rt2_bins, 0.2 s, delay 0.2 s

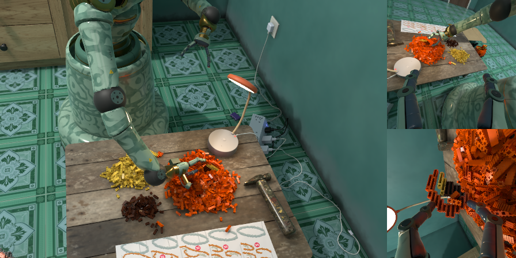R 508 -189 355, 44 82 -36, -27 -26 -93, 42, tips 0 -27 96, 0 26 97. L 330 61 545, 19 -85 -49, -90 -34 26, 83, tips 0 50 96, 0 -49 97. Camera 753 -837 1271, -27 62 -73, 86 49 10

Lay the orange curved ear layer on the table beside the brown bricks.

0 128 128 128 83 113 130 171 128 128 128 128 128 128 128 128 128 128 128 128 0 128 128 128 128 128 128
